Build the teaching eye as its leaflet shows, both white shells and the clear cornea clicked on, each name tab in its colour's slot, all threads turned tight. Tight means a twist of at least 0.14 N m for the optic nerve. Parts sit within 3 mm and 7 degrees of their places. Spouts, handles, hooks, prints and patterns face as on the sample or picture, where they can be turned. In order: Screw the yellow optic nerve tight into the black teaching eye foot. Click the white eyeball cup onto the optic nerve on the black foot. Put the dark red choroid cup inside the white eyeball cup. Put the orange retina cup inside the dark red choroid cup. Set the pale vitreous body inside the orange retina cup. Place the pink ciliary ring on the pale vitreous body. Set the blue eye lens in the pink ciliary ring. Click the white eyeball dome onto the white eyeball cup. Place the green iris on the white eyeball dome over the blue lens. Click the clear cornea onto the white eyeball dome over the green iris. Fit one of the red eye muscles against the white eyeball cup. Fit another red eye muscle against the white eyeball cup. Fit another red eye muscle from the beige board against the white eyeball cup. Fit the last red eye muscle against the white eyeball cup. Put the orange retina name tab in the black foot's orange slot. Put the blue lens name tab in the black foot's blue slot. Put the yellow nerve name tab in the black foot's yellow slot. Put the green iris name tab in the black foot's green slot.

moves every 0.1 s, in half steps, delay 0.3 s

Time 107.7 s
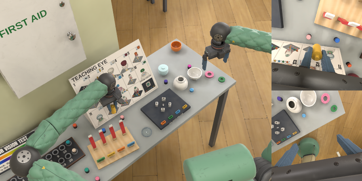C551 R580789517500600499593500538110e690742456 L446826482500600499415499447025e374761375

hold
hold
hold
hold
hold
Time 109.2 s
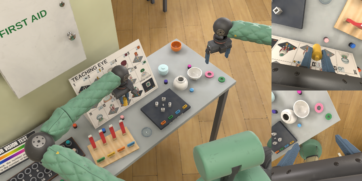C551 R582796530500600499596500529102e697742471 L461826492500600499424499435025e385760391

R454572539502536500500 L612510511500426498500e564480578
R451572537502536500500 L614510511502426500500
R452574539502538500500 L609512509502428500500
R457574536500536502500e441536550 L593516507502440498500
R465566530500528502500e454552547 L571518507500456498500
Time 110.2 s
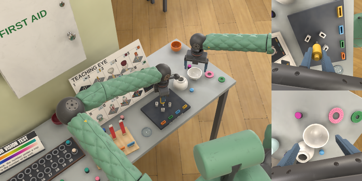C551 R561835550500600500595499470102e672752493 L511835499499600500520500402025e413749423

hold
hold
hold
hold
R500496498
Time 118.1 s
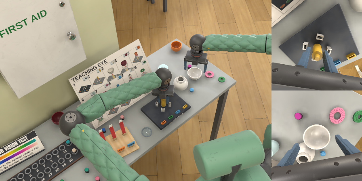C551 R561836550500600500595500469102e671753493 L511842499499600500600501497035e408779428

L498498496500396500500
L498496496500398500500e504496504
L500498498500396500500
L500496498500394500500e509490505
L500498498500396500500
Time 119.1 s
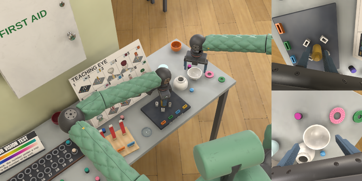C551 R561836550500600500595500469102e671753493 L511842499500600499467501594035e409772427

L500496498500398500500
L498498498500394500500e509490505
L498498498500394500500
L500496498500396500500e511486505
L500498496500396500500
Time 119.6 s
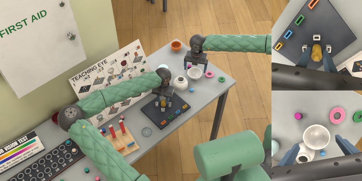C551 R561836550500600500595500469102e671753493 L511842499501600499403501525035e409768427

L500496498500396500500e511486505
L500496498500396500500
L500498498500396500500e511486505
L498496498502396500500
L498496498500394500500e513482505
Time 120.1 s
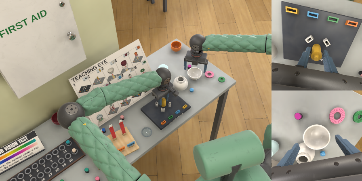C551 R561836550500600500595500469102e671753493 L511842499500600500425500433035e411761426

L500498496500394500500
L500496498500402500485
L500498498500438500500
hold
hold
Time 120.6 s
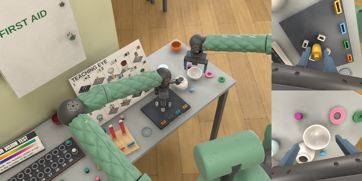C551 R561836550500600500595500469102e671753493 L511842499500600500512500401035e413755426

hold
L498498496502500500493
L498498496502500500504
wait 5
L500498496500544500500e501516508
L500498496500588500500
L500498496500606500500e495536511
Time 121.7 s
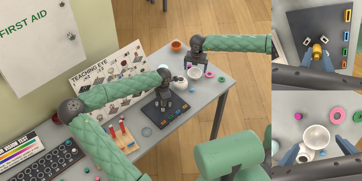C551 R561836550500600500595500469102e671753493 L511842499500600500531500405025e414753426

L500498496500606500500
L500498496500606500500e495534509
L500498496500604500500
L500498496500606500500e497532508
L500498496500602498500
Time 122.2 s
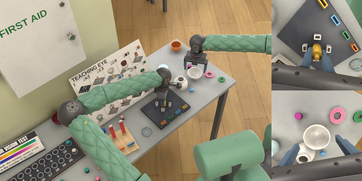C551 R561836550500600500595500469102e671753493 L511842499500600500462500408025e412758426

L500498496500578500500
L498498496500552500500e501520508
L498498496500540498500
L500498496500536500500
L498498496500536500500
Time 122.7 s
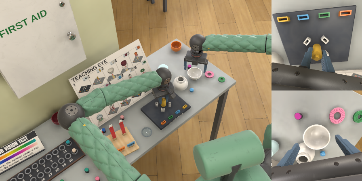C551 R561836550500600500595500469102e671753493 L511842500500600500404500471025e410764427

L498498496500540498500e503514506
L498498496500564500500
L497498494500590500500
L498498496500602500500e499530508
L498498496500602500500
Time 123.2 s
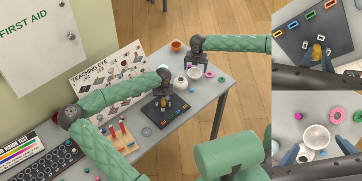C551 R561836550500600500595500469102e671753493 L511842500500600500400500506025e410765427

L498498496500576500500
L498498496500552500500e505514508
L498498496500538500500
L498498496500536500500
L498498496500534500500
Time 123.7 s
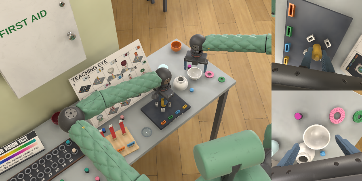C551 R561836550500600500595500469102e671753493 L511842499500600500437500577025e409771427

L498498496500538500500
L498498496500564500500e505514508
L498498496500590500500
L498498496500604500500
L498498496500604500500e503524508
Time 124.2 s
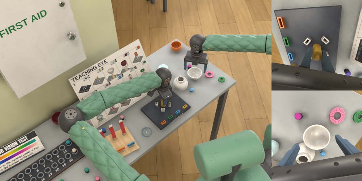C551 R561836550500600500595500469102e671753493 L511842499500600500467500594025e409772427

L498498496500604500500
L498498496500606500500e503518506
L498498498500608500500
L498498498500602500500
L498498498500578500500e503516506
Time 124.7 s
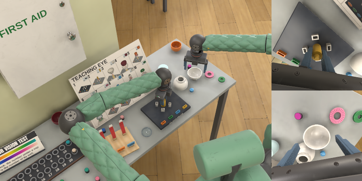C551 R561836550500600500595500469102e671753493 L511842499500600500553500585025e408775428

L498498498500550500500
L498498498500538500500
L498498498500534500500
L498498498500534500500
L498498498500540500500
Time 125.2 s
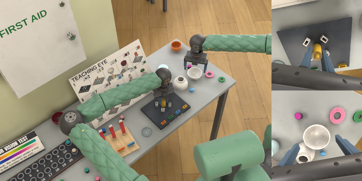C551 R561836550500600500595500469102e671753493 L511842499500600500598500522025e408778428

L498498498500564500500e505508506
L498498498500588500500
L498498498500602500500
L498498498500598500500e503518506
L500498498500564500500
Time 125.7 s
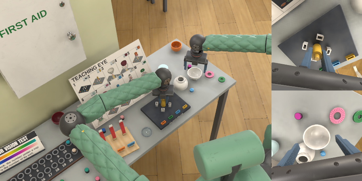C551 R561836550500600500595500469102e671753493 L511843499500600500598500481025e407779428

hold
hold
hold
L498498498502500500510
hold
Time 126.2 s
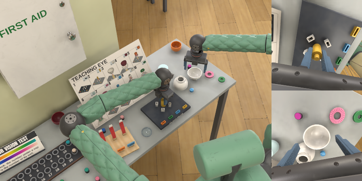C551 R561836550500600500595500469102e671753493 L511843499500600500567500425025e407781428

L498498498500500500500
hold
L500496496500492500500
L500496496500456500500
L500496498500418500500e507496505
L500496498502400500500
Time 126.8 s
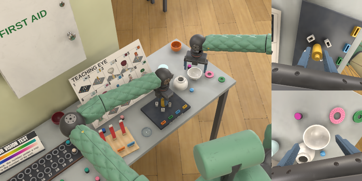C551 R561836550500600500595500469102e671753493 L511843499500600500567500425035e407781428

L500496498502396500500e507496505
L500498496500396500500
L500498498500396500500e507496505
L500498498500396500500
L500496498500398500500e507494505
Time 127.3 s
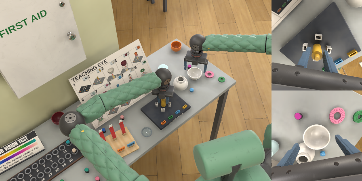C551 R561836550500600500595500469102e671753493 L511842499500600501599500487035e407779428

L498496496500394500500
L498496496500394500500e507496505
L500498498500394500500e507496505
L500496498500394500500e509490505
L500498498500396500500
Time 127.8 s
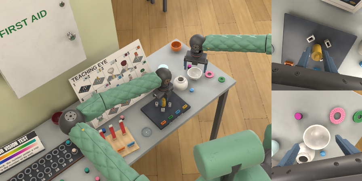C551 R561836550500600500595500469102e671753493 L511842499499600500568500574035e408776428

L500496498500396500500e507494505
L500498498500396500500
L500496498500396500500e504494504
L500498496500396500500e506490503
L500496498500394500500
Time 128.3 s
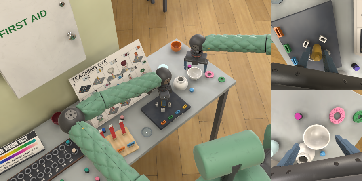C551 R561836550500600500595500469102e671753493 L511843499500600499476501597035e409772428

L500496498500394500500e506490503
L500498498500394500500
L500498496500396500500e506490503
L498496498502394500500
L498496498502396500500e508486503
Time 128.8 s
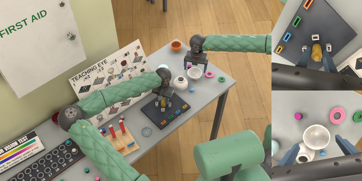C551 R561836550500600500595500469102e671753493 L511843499500600499406501534035e410768427

L500498496500398500500
L500496498500396500500e511486505
L500498498500394500500
L500496498500396500500e511484505
L498496498500394500500
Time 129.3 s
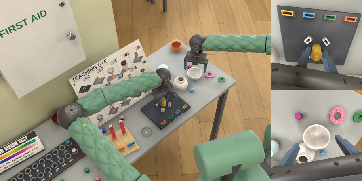C551 R561836550500600500595500469102e671753493 L511843499500600500419500442035e411762426

L498496498500396500500e510482503
L500498496502402500485
L500496498502440500500
hold
hold
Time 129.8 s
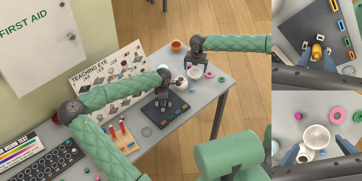C551 R561836550500600500595500469102e671753493 L511843499500600500504500400035e413756426

L500498498500500500500
L500498498500500500493
hold
L500498498500500500504
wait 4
L500498498500544500500e499518506
L500498498500588500500
L500498496500604500500e493536509
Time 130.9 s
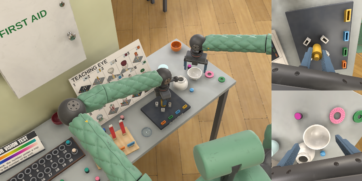C551 R561836550500600500595500469102e671753493 L511842499500600500530500405025e414754426

L500498496500598500500
L500498496500578500500
L500498496500550500500e501520508
L500498496500536500500
L500498496500534500500
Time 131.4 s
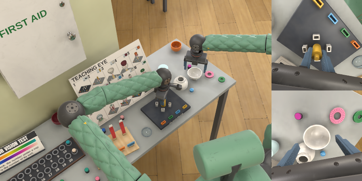C551 R561836550500600500595500469102e671753493 L511843499500600501456501410025e412759426

L500498496500534500500
L500498496500540500500
L500498496500564500500e501520508
L500498496500590500500
L500498496500602500500e499528508
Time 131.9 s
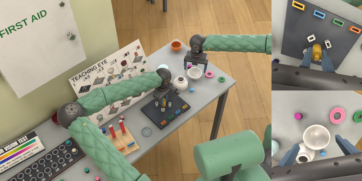C551 R561836550500600500595500469102e671753493 L511843499500600500427500431025e411761426

L500498496500604500500
L500498496500606500500e501532510
L498498496500606500500
L498498496500606500500e501526508
L498498496500598500500
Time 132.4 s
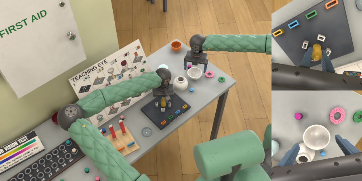C551 R561836550500600500595500469102e671753493 L511843499500600500400500509025e410766427

L498498496500574500500
L498498496500550500500
L498498496500538500500e507508507
L498498496500534500500
L498498496500534500500
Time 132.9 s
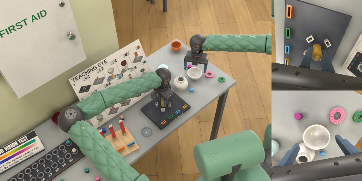C551 R561836550500600500595500469102e671753493 L511843499500600500440500580025e409771427

L498498496500538500500
L498498496500564500500
L498498496500590500500e503520508
L498498496500600500500
L498498496500602500500e505518508
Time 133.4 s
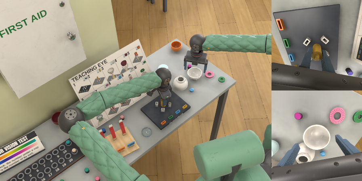C551 R561836550500600500595500469102e671753493 L511843499500600500473500596025e409772427

L498498496500606500500
L498498498500598500500
L498498498500576500500e505516508
L498498498500552500500
L498498498500538500500
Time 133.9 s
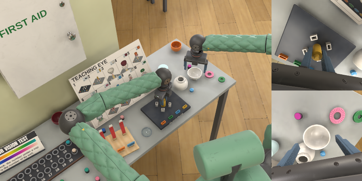C551 R561836550500600500595500469102e671753493 L511843499500600500562500578025e408775428

L498498498500534500500
L498498498500534500500
L498498498500540500500
L498498498500562500500e505508506
L498498498500588500500
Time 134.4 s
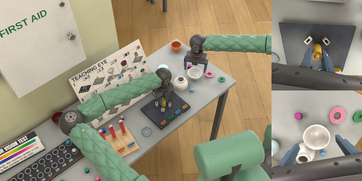C551 R561836550500600500595500469102e671753493 L511843499500600500590500543025e408778428

L498498498500604500500
L498498498500604500500e500518504
L498498498502604500500
L498498498500598500500e500516504
L498498498500560500500
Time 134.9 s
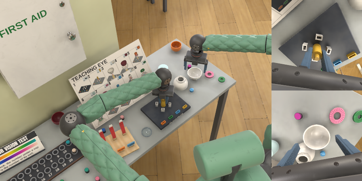C551 R561836550500600500595500469102e671754493 L511843499500600500596500472025e408780428

L500498498500522500500
L500498498500504500500
hold
L498498498500500500510
hold
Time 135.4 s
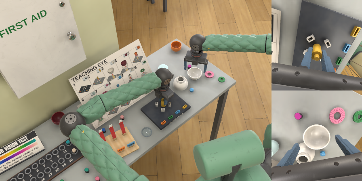C551 R561836550500600500595500469102e671753493 L511843499500600500566500425025e407781428

L500496498500492500500
L500494496500454500500
L500496496502412500500e504498504
L500496498502392500500
L500496498500390500500e507494505
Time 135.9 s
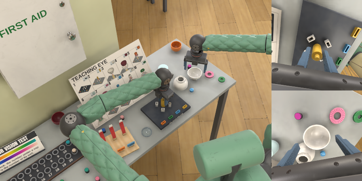C551 R561836550500600500595500469102e671753493 L511843499500600500570500429035e407781428

L500498498500390500500
L500498496500388500500e504494504
L500498496500390500500
L498496498500390500500e504494504
L498496498500390500500
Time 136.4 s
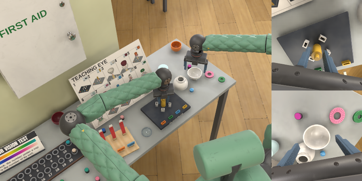C551 R561836550500600500595500469102e671753493 L511843499499600500598501520035e408779428

L500496498500388500500e506488503
L500498498500390500500
L500496498500390500500
L500496496500388500500e504494504
L500498496500388500500
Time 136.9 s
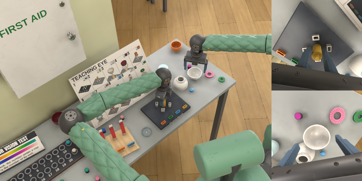C551 R561836550500600500595500469102e671753493 L511843499500600499533501594035e408775428

L500498498500388500500e506486503
L500498498500390500500
L500496498500388500500
L500498498500390500500e509490505
L498498498500392500500
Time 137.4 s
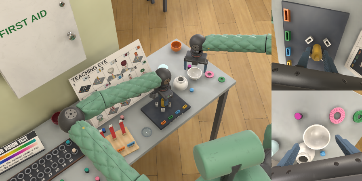C551 R561836550500600500595500469102e671753493 L511843499500600499435501576035e409771427

L500496498500388500500
L500496496500390500500e506490503
L500496498500388500500
L500496498500388500500e513480505
L498496498500396500485
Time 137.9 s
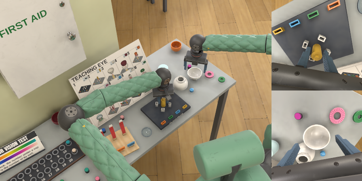C551 R561836550500600500595500469102e671753493 L511843499501600500401500484035e410766427

L498496498502436500500
hold
L498498496500496500500
hold
hold
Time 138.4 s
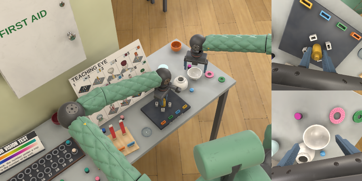C551 R561836550500600500595500469102e671753493 L511843499501600500443501418025e411760426

L500498496500544500493
L500498496500586500500e501526510
L500498496500600500504
L500498496500598500500
L498498496500576500500e501524508
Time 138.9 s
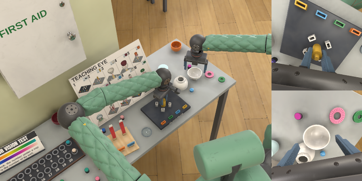C551 R561836550500600500595500469102e671753493 L511843499501600500427501431025e411761426

L498498496500548500500
L500498496500536500500
L500498496500534500500
L500498496500534500500
L498498496500538500500
